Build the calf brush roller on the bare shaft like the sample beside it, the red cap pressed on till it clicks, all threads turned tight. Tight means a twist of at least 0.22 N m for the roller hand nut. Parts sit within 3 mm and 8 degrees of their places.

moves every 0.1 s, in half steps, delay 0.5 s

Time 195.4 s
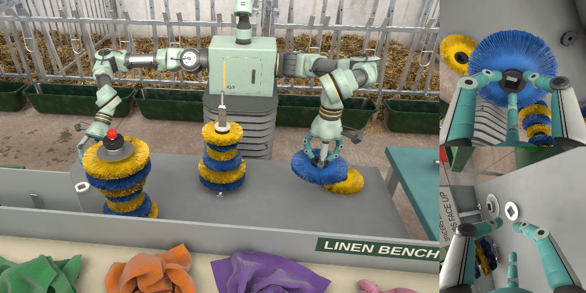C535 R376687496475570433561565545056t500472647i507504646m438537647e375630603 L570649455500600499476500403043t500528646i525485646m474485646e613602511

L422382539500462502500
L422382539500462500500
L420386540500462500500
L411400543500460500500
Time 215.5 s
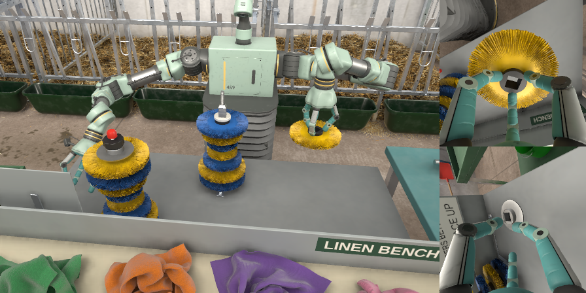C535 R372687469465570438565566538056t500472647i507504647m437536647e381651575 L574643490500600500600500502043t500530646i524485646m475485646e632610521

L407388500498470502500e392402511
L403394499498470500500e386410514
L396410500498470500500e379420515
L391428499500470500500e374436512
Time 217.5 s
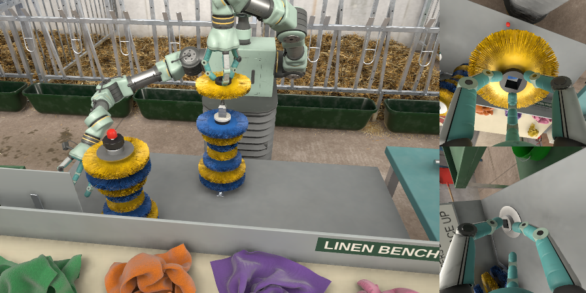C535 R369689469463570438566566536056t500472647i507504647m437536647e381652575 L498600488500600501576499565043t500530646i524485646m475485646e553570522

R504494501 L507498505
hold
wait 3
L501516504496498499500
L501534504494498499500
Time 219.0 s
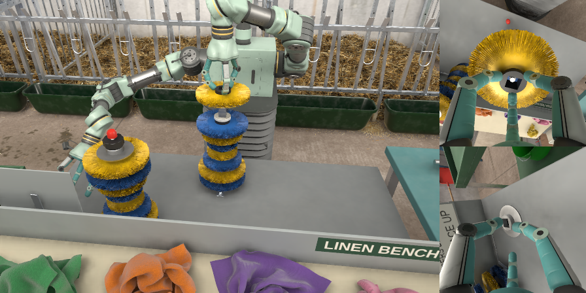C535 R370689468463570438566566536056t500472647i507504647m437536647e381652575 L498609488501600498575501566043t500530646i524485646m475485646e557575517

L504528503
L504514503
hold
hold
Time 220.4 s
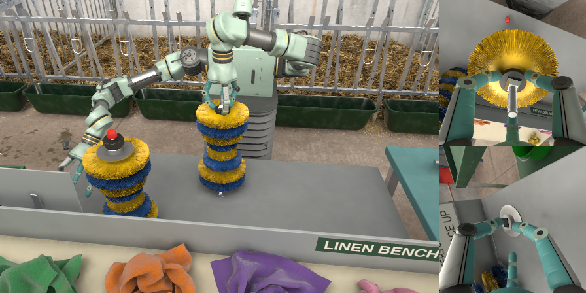C535 R370689468463570438566566536056t500472647i507504647m437536647e381652574 L498624488500600498575501566047t500532646i526484646m473483646e563587509

L504422503t500501501i501499501
L504440503
L503464505
hold
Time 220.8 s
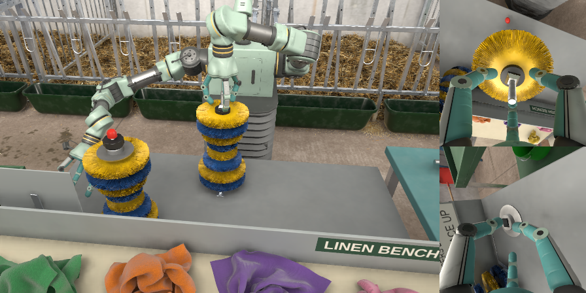C535 R370689468463570438566566536056t500472647i507504647m437536647e381652575 L499618488500600498575501566067t500542646i536480646m465479646e561582511

hold
L502496502
hold
hold
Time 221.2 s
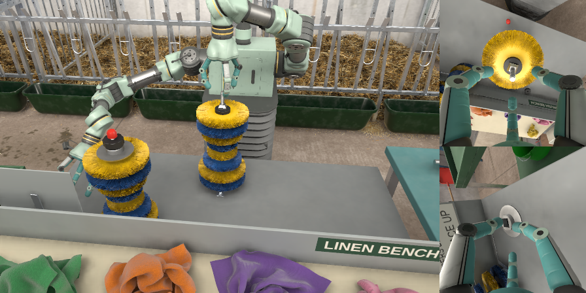C535 R370689468463570438566566536056t500472647i507504647m437536647e381652575 L498606488500600498575501566074t500545647i539477647m462477646e557574518

L504498503
R499498496
R491502484498500498500
R482508466
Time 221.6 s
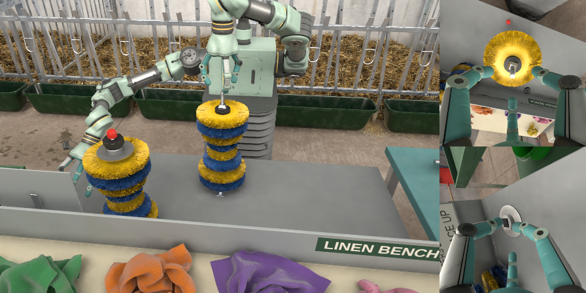C535 R370689468463570438566566536056t500472647i507504647m437536647e381652575 L498604488500600498575501566074t500545647i539477647m462477646e556572519

R470514450496500497500
R467520443496500497500
R469524446
R477526457
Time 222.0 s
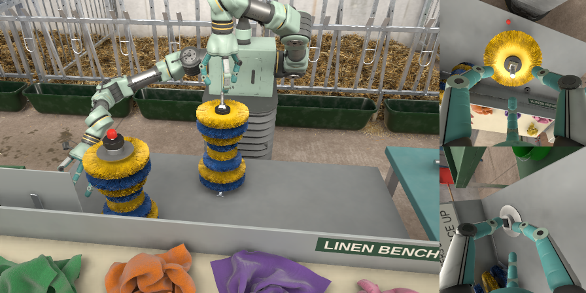C535 R370689468463570438566566536056t500472647i507504647m437536647e381652574 L498604488500600498575501566074t500545647i539477647m462477646e556572519

R483526471498500500500
R491518482
R496510491
hold
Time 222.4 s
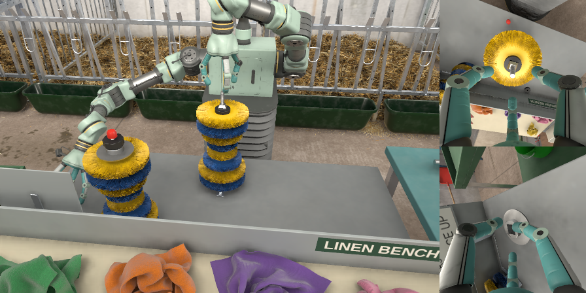C535 R365692460465570437567565535056t500472647i507504647m437536647e384654569 L498604488500600498575501566074t500545647i539477647m462477646e556572519

hold
hold
Rm504498501
Rm508496502
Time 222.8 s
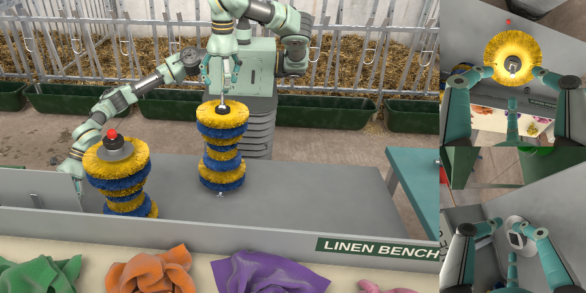C535 R362696455465569437567565535056t500472647i507504647m437536647e388657563 L498604488500600498575501566074t500545647i539477647m462477646e556572519

hold
Rm508496502
Rm507495501
Rm507495501
Rm507495501
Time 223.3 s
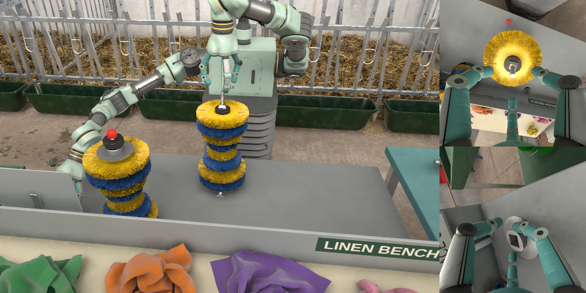C535 R362697455465569437567565534055t500472647i507504647m439535647e388658563 L498604488500600498575501566074t500545647i539477647m462477646e556572519

Rm508496501
Rm508496500
Rm508496500
Ri499502499m508496500
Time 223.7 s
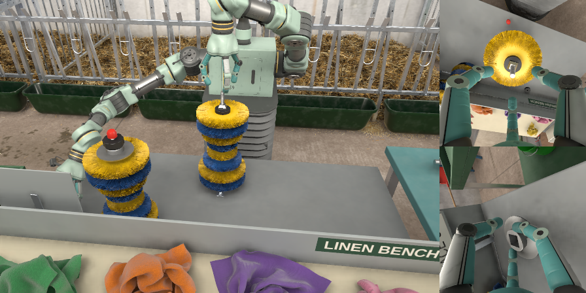C535 R362697455465569437567565534048t500472647i507504647m448530649e388658563 L498604488500600498575501566074t500545647i539477647m462477646e556572519

Ri499503499m508496500
Ri498505499
Ri496504499
Ri494503499 Lt500483500i489507501m484491500
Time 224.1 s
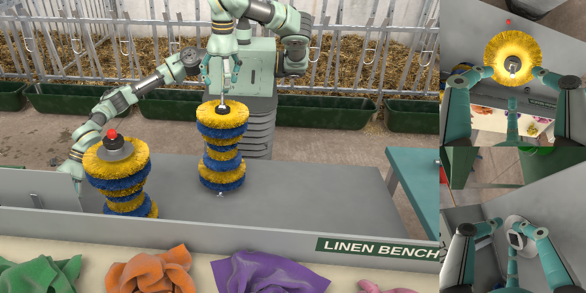C535 R362697455465569437567565534044t500472647i508503647m454526650e388658563 L498604488500600498575501566074t500545647i539477647m462477646e556572519

Li493504503
Li493504503m486492500
Li493504502m491495500
Li491505501m493496500
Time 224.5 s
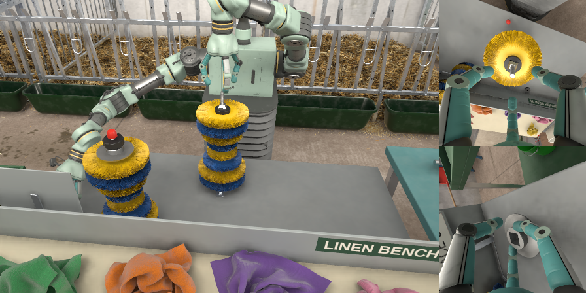C535 R362697455465569437567565534044t500472647i510504647m456526650e388658563 L498604488500600498575501566074t500545647i539477647m462477646e556572519

Li490506500m494497500
Li489506499m494497500
Li488507498m494497500
Li488507498m495497500
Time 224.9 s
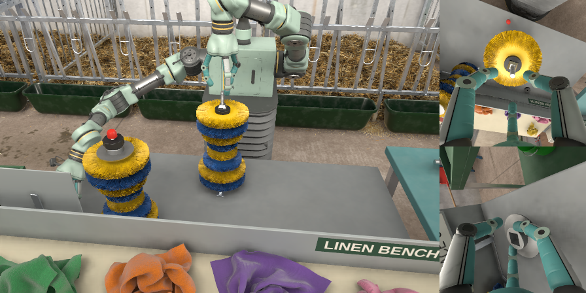C535 R362697455465569437567565534043t500472647i509504647m456526650e388658563 L498604488500600498575501566069t500529647i532482650m447469647e556572519

Li489507497m496498500
hold
hold
R502500502502500502500 L512498492498502498500
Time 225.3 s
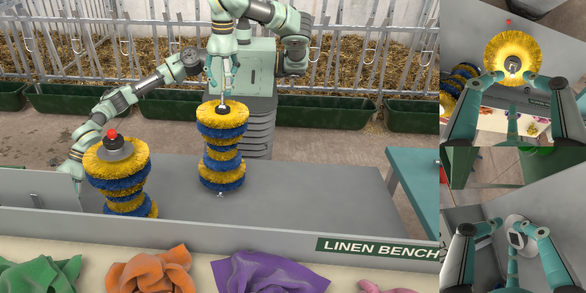C535 R362697455465569437567565534043t500472647i509504647m456526650e388658563 L498604488500600498575501566066t500528647i520488650m439464647e556572519

R502504502503500505500 L522500480497508495500i499500500
L541508454496518489500
R504500501 L557520433493528484500
R502484500 L571532411491534480500
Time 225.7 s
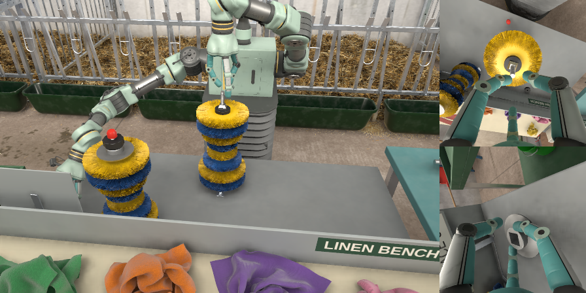C535 R362697455465569437567565534043t500472647i509504647m456526650e388658563 L498604488500600498575501566060t500528647i508496647m434462647e556572519

R504464501 L581538401490540478500
R510430502502496502500 L586540395490542478500
R521398506500492502500 L590540396488542477500
R543376510500482500500 L589540398488542477500
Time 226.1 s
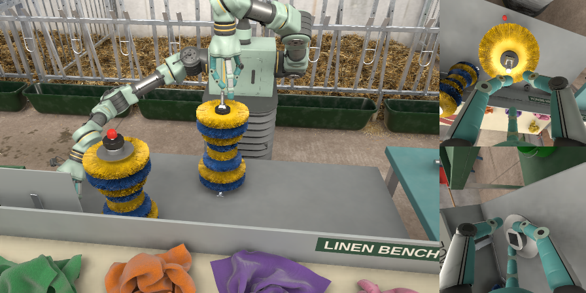C535 R362697455464569437566566535043t500472647i508503647m455524650e388658562 L502604484503600496578499562060t500528647i507496647m434462647e556572520

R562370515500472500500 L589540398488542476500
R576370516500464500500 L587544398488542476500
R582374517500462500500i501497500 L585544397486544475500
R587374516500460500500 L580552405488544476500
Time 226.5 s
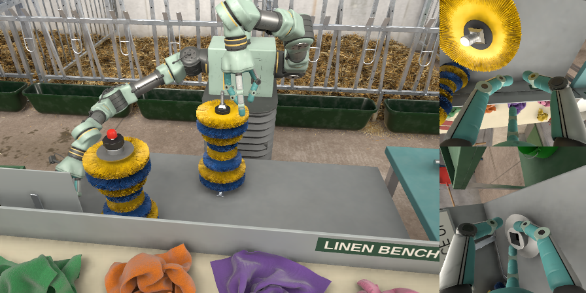C535 R362692455464570438566566536044t500472647i509505648m456526650e388656562 L514611468513599490589492545060t500528647i507496647m434462647e557574518

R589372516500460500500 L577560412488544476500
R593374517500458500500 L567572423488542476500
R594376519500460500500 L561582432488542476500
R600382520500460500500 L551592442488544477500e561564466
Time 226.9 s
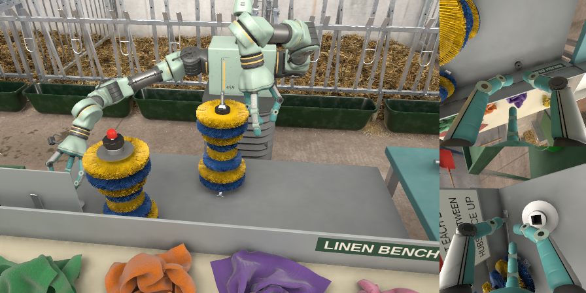C535 R372673457473569433560566545038t500472647i504507646m462523650e384648564 L527617451522595480596483524060t500528647i507496647m434462647e560579514

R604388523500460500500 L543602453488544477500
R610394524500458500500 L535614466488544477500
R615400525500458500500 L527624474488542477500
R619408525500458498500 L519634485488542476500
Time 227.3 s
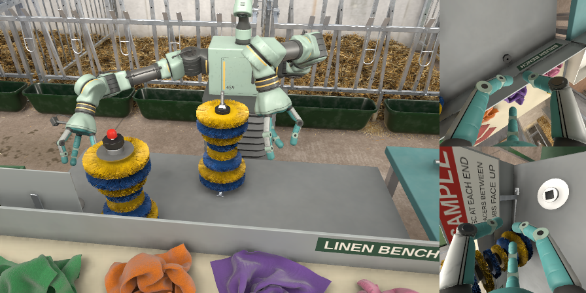C535 R386653459488569429549567557037t500472647i507504647m462522650e383640565 L539627436529590468596471503060t500528647i507496647m434462647e566585509

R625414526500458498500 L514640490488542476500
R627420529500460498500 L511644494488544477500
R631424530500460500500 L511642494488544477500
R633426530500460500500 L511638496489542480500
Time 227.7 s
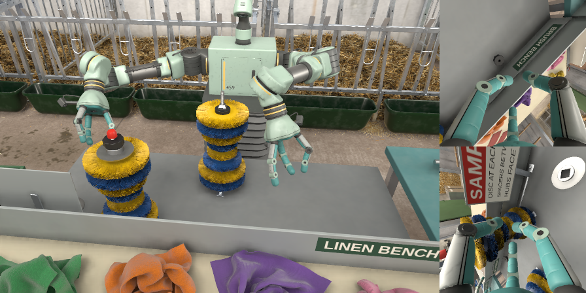C535 R402636462503570428535566566037t500472647i507504647m462522650e383633562 L546643428531584456589458483060t500528647i507496647m434462647e577594505

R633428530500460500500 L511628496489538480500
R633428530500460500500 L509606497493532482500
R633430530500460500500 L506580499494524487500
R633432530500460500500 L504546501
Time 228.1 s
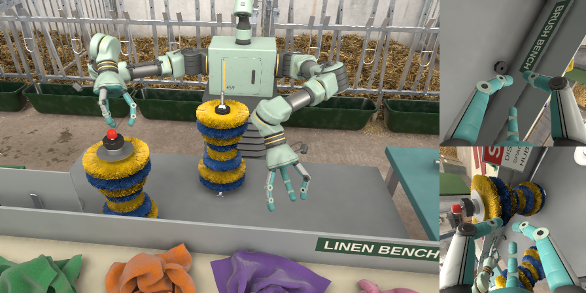C535 R421623466520570431520566572037t500472647i507504647m462522650e386627557 L548665425530577444577446467060t500528647i507496647m434462647e585606502

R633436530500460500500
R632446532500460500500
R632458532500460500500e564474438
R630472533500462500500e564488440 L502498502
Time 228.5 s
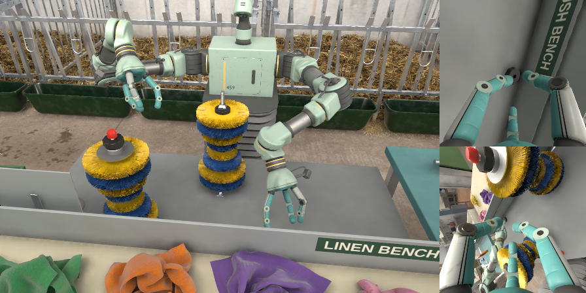C535 R442613470534570437504566575037t500472647i507504647m462522650e391620549 L549685424526571434563436456060t500528647i507496647m434462647e589618500

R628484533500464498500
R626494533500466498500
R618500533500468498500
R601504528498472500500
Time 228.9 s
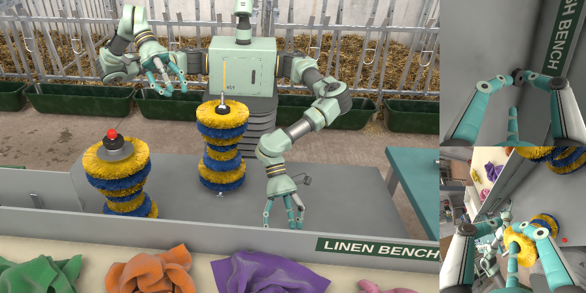C535 R463603475546570445488566574037t500472647i507504647m462522650e399613541 L549689424524570432559434454060t500528647i507496647m434462647e590622500

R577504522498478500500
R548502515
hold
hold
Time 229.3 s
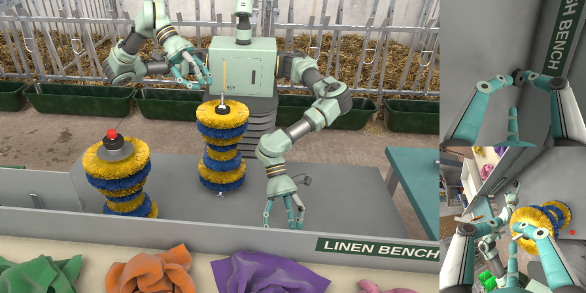C535 R483601480556570456474566571037t500472647i507504647m462522650e408611532 L549689424524570432559434454060t500528647i507496647m434462647e590622500

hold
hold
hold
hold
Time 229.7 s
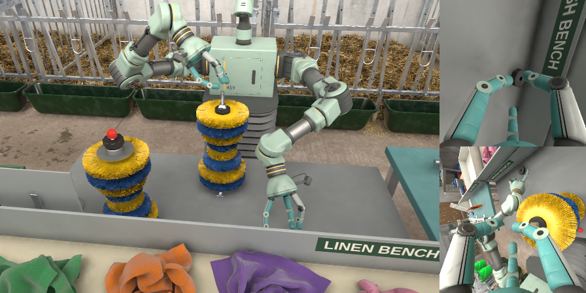C535 R495602483561570462466566567037t500472647i507504647m462522650e415611526 L549689424524570432559434454060t500528647i507496647m434462647e590622500

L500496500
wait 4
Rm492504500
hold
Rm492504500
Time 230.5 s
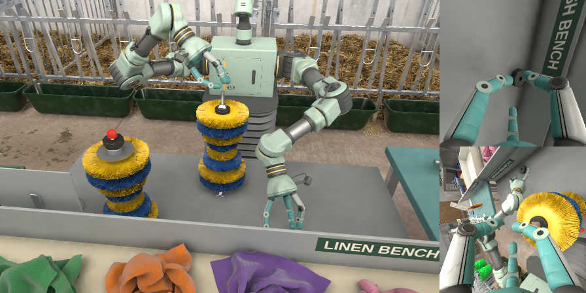C535 R496602483561569462466566567037t500472647i507504647m462522650e416611526 L549689424524570432559434454060t500528647i507496647m434462647e590622500

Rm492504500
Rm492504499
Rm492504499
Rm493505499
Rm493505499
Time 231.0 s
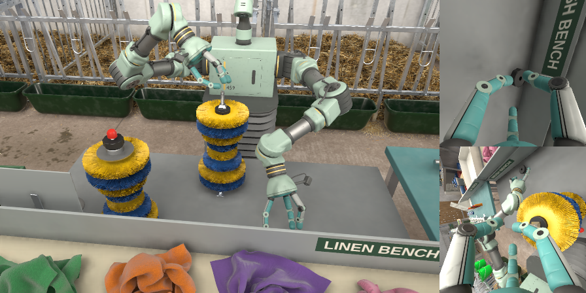C535 R496602483561569462466566567042t500472647i507504647m456525650e416611526 L549689424524570432559434454060t500528647i507496647m434462647e590622500

Rm493504498
Rm494503498
Rm495503498
hold
